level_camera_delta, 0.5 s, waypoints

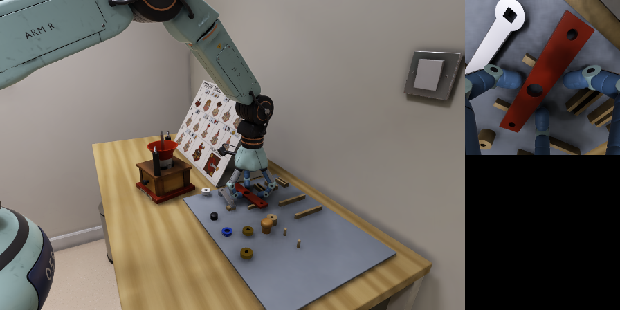R 58 411 696, -1 100 0, 82 0 57, 51, tips 0 -33 134, 29 16 134, -29 16 134. Base. Camera 428, 1 39 92, 100 -3 0

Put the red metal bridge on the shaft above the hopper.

R500500500500500500487t500505498i492496499m507496499 B500500500
